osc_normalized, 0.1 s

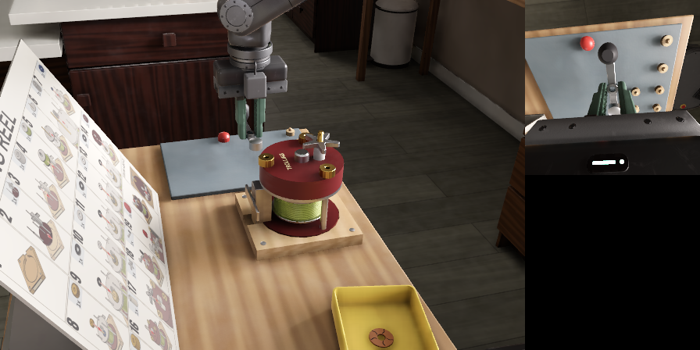R 681 -41 57, 0 0 -100, -90 -44 0, 17. Camera 480 811 515, 17 -83 -53, -98 -21 1

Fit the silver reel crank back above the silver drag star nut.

[-0.035, 0.039, 0.152, 0.000, 0.000, 0.000, 0.99]
